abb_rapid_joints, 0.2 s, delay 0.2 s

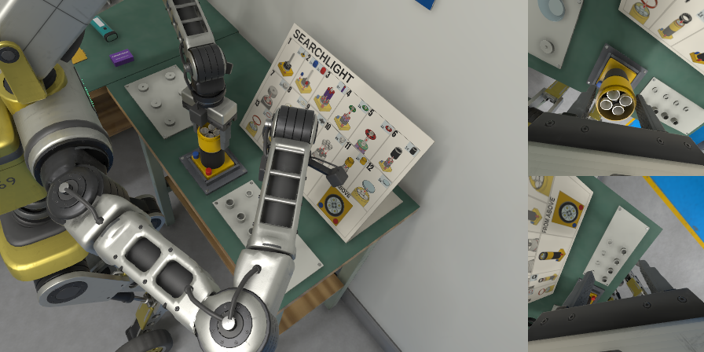R joints 110 72 -95 121 -78 99 -92, 353 -295 183, 0 0 -100, -62 -78 0, 80. L joints 105 7 -100 106 -78 79 -59, 326 -44 120, 0 0 -100, 42 -91 0, 68. Torso joints 354. Base. Camera 89 -610 860, 32 46 -83, 87 -49 6
T_ROB_R: MoveAbsJ [109.6,72.1,-94.8,121.2,-77.7,98.6,-91.5], vmax, fine, tool0;
T_ROB_R: g_MoveTo 79.8;
T_ROB_L: MoveAbsJ [104.8,7.1,-99.7,106.1,-77.7,78.8,-59.0], vmax, fine, tool0;
T_ROB_L: g_MoveTo 67.7;
Set_torso [354.4];
Set_base [0.0,0.0,0.0];

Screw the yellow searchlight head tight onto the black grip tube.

T_ROB_L: MoveAbsJ [108.7,6.4,-103.2,106.0,-74.5,74.8,-8.3], vmax, fine, tool0;
